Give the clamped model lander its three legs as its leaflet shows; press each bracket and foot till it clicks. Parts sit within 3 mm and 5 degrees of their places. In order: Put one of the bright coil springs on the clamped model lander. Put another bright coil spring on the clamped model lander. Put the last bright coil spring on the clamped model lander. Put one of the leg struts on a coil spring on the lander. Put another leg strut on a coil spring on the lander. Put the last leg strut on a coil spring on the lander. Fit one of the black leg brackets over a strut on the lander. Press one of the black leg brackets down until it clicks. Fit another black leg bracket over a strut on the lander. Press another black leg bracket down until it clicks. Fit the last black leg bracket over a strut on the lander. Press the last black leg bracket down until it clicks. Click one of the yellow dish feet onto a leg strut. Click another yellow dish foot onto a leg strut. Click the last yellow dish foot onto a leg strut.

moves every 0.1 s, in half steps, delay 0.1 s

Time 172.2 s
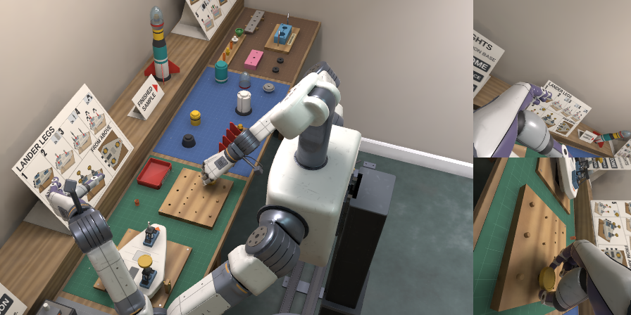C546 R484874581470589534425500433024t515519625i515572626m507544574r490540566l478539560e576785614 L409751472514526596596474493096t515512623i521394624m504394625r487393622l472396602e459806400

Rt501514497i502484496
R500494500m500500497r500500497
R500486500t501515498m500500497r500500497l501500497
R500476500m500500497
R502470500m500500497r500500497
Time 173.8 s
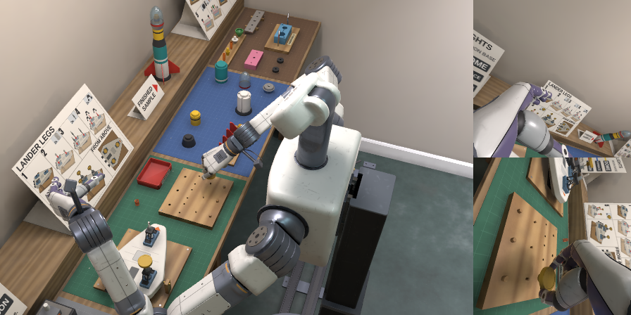C546 R482863579470589534426500433023t515520625i515571625m507545563r490542557l478541551e577781615 L409751472514526596596474493096t515512623i521394624m504394625r487393622l472396602e459806400

R442458408500492500500
R438458403500490500500
R438458403500488500500
R438456403500488500500e404538482
R439456405500488500500e397532475
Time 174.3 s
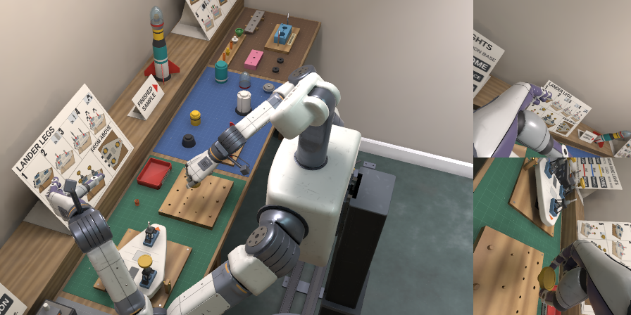C546 R469853559467589531430500428023t515520624i515571625m507545563r490542556l478542551e562790614 L409751472514526596596474493096t515512623i521394624m504394625r487393622l472396602e459806400

R439458405500488500500e396526471
R439458405500488500500
R439458405500488500500
R439456405500488500500
R439454405498488500500
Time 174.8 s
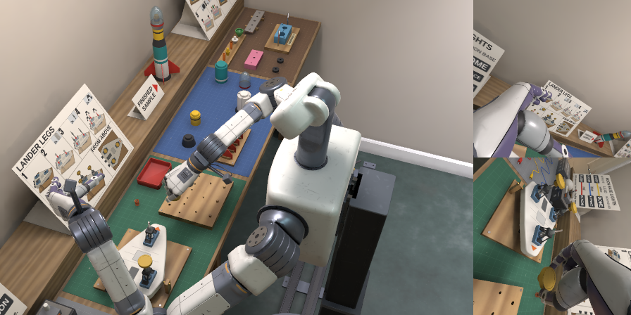C546 R455843536465589528438500422023t515520624i515571625m507545563r490542556l478542551e537796606 L409751472514526596596474493096t515512623i521394624m504394625r487393622l472396602e459806400

R439456407498490500500
R442456408500492500500
R453474424500494502500
R466504446500496502500
R482522471
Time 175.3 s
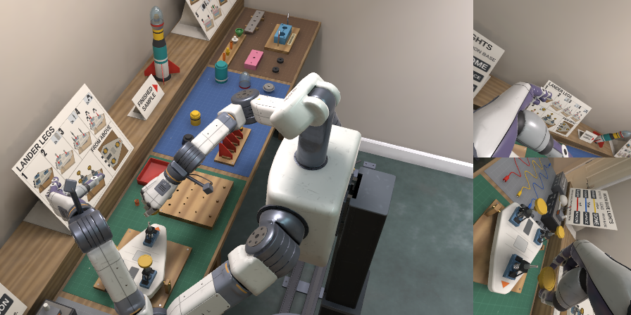C546 R441833514463589525444500417023t515520624i515571625m507545563r490542556l478542551e514797592 L409751472514526596596474493096t515512623i521394624m504394625r487393622l472396602e459806400

R494518489500498500500
hold
hold
hold
R500504498498500498500
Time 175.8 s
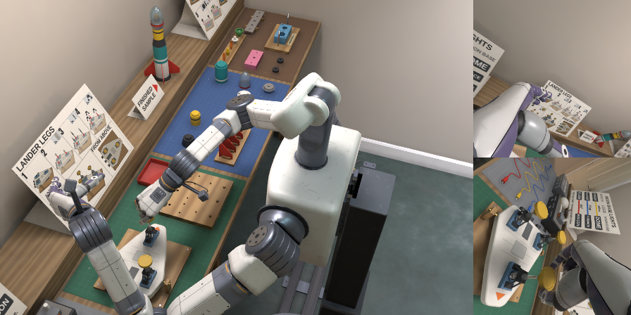C546 R438836511462589525445500416023t515520624i515571625m507545563r490542556l478542551e512799589 L409751472514526596596474493096t515512623i521394624m504394625r487393622l472396602e459806400

R500508498497500495500
R500510500
R500508500
R500508500
R500510500
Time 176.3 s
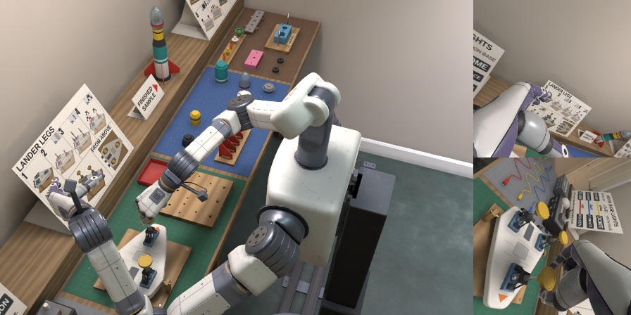C546 R438838510464590524445500416023t515520624i515571625m507545563r490542556l478542551e512800589 L409751472514526596596474493096t515512623i521394624m504394625r487393622l472396602e459806400

R500510500
R500510500e500498502
R500510500
R500510500
hold
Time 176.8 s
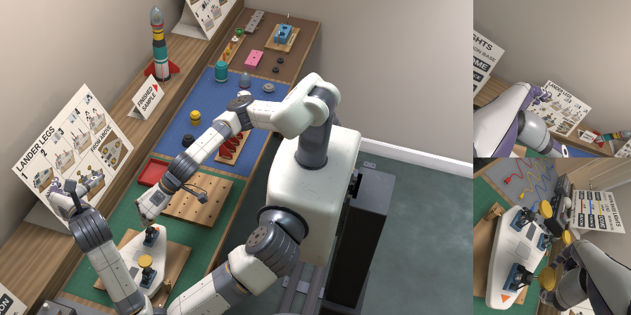C546 R438840510464590524445500416023t515520624i515571625m507545563r490542556l478542551e512800589 L409751472514526596596474493096t515512623i521394624m504394625r487393622l472396602e459806400

hold
hold
hold
Rt503525493i503476493m500500501r500500501l501500501
Rt505537487i505465486
R500508502t505539486i506463485
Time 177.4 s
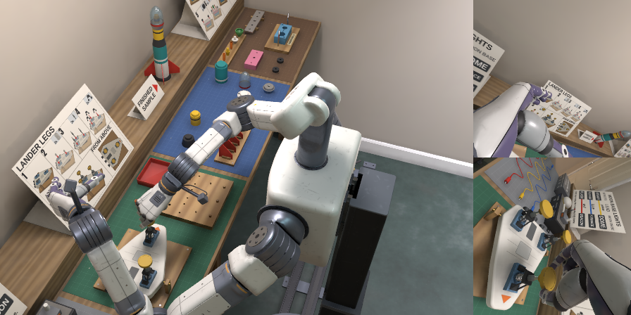C546 R439840510464590524445500416022t514520624i515571625m507545563r490542556l478542551e512800589 L409751472514526596596474493096t515512623i521394624m504394625r487393622l472396602e459806400

R498512502t506539485i506462483m500500499r499501499
R498518502i504461483l500500499
R497522503
R497526503
R497528505
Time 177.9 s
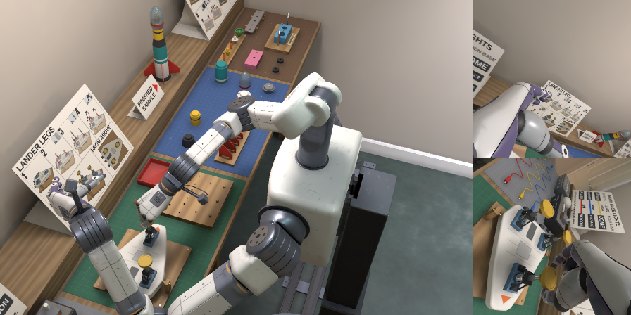C546 R438841510463590523445499416021t512522624i515571625m507545563r490543556l478542551e513801589 L410751472514526596596474493096t515512623i521394624m504394625r487393622l472396602e459806400

Rt507538486
hold
R498516502
R500508502
R500502502
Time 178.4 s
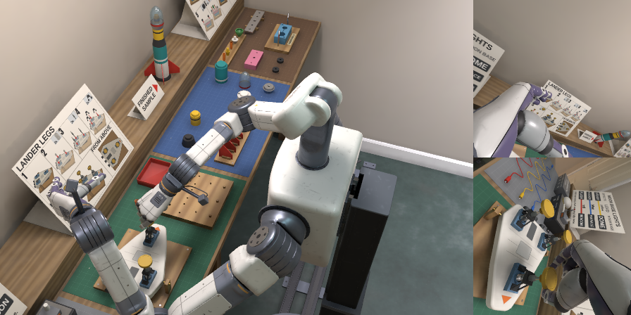C546 R438841510463590524445499416021t511522624i515571625m507545563r490543556l478542551e513801588 L410751472513526596596474493096t515512623i521394624m504394625r487393622l472396602e459806400

R500496502
R500490502
R500488500
R500488500
Rt503539485
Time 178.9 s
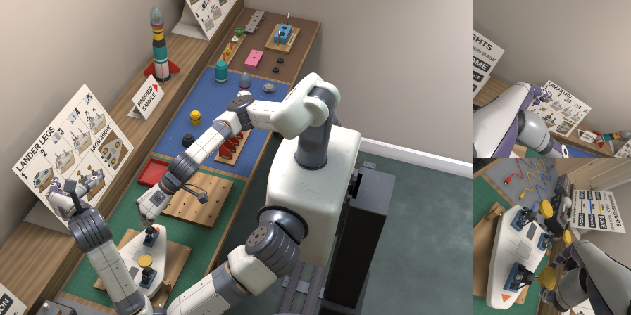C546 R439840510465590524445500416022t514521624i515570625m507545563r490543556l478542551e512800589 L409751472514526596596474493096t515512623i521394624m504394625r487393622l472396602e459806400

hold
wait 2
Rt501521495i503479494
Rt500501500i500499500
Rt500498500i500502500
Rt499497500i499504500
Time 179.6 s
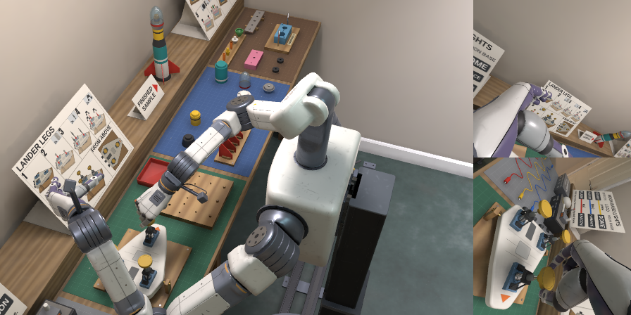C546 R438840510464590524445500416024t515519624i516571626m507545563r490543556l478542551e512800589 L409751472514526596596474493096t515512623i521394624m504394625r487393622l472396602e459806400

Rt500491500i500510500m500499503r500499502l500499501
Rt500485500i499517500m500499507r501497503l501497503
Rt501489500i500512500m500498507r500499505l500499504
Rm500499507r500499503l500499503
R500502500m500500505r500500502l500499506
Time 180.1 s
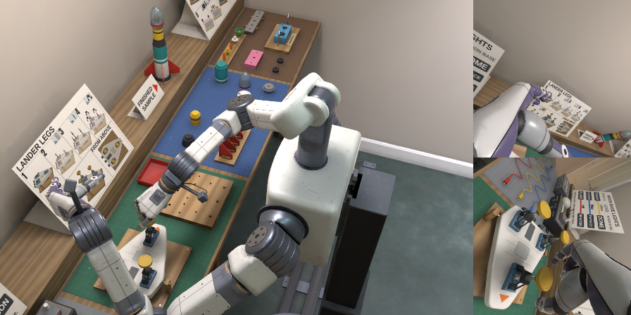C546 R438839510464590524445500416044t515506624i515587626m507543569r490541560l478540554e512800589 L409751472514526596596474493096t515512623i521394624m504394625r487393622l472396602e459806400

Rt500501500r500501504
R502484502r500501504
R509454502m500500501
R521438522r500500502
R540450555r500499501
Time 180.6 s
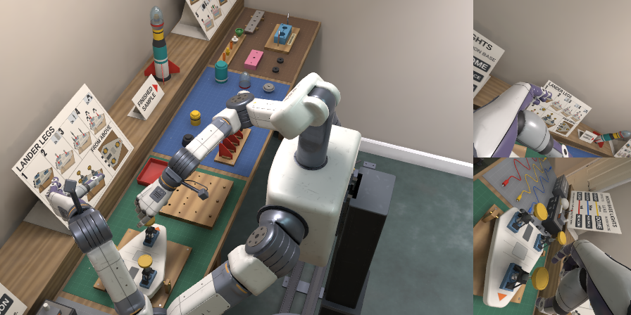C546 R439834511464590524445500416044t515506624i515587626m507543574r490542564l478539559e512798589 L409751472514526596596474493096t515512623i521394624m504394625r487393622l472396602e459806400

R557466584
R564472597r500499501
R561470595
R558470588e589454565
R551472577
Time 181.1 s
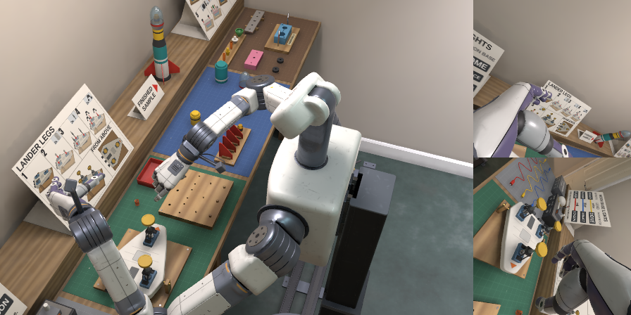C546 R452825530464590523445500416044t515506624i515587626m507543574r490541566l478539559e527791604 L409751472514526596596474493096t515512623i521394624m504394625r487393622l472396602e459806400

R545476568
R531484551
R518492527
hold
hold
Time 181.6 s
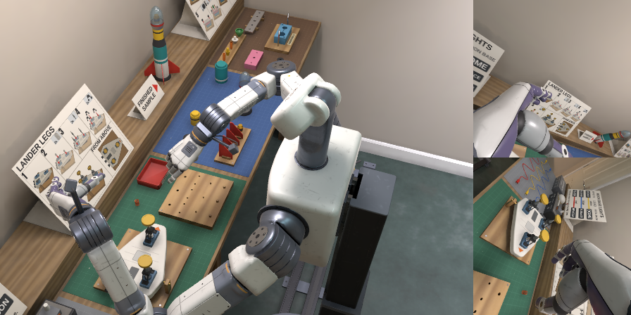C546 R461821542464590524445500416044t515506624i515587626m507543574r490540566l478539559e543783613 L410751472514526596596474493096t515512623i521394624m504394625r487393622l472396602e459806400

hold
hold
R500500502
hold
hold
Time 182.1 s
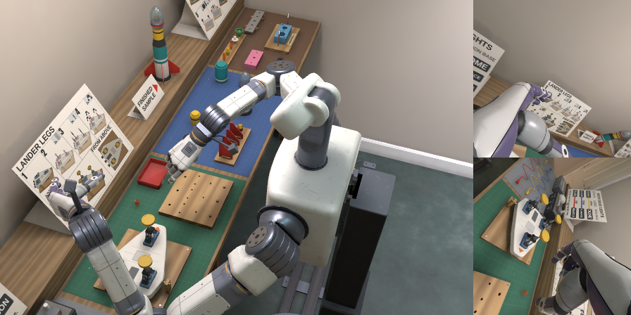C546 R461821542464590524445500416044t515506624i515587626m507543574r490540566l478539559e543783613 L409751472514526596596474493096t515512623i521394624m504394625r487393622l472396602e459806400

hold
hold
hold
hold
hold
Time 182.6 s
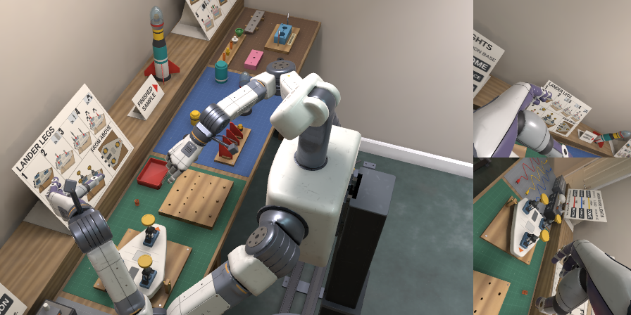C546 R460821542464590524445500416044t515506624i515587626m507543574r490540566l478539559e543783613 L409751472514526596596474493096t515512623i521394624m504394625r487393622l472396602e459806400

hold
hold
hold
hold
hold
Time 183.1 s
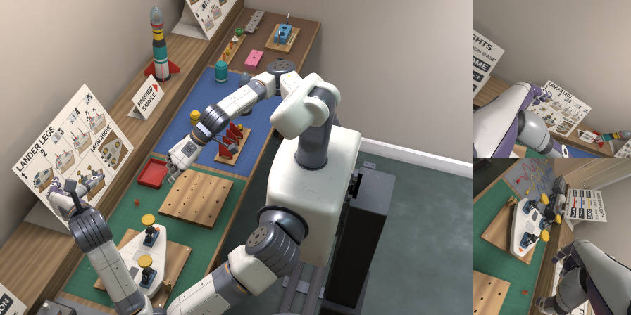C546 R461821542464590524445500416044t515506624i515587626m507543574r490540566l478539559e543783613 L409751472514526596596474493096t515512623i521394624m504394625r487393622l472396602e459806400

done
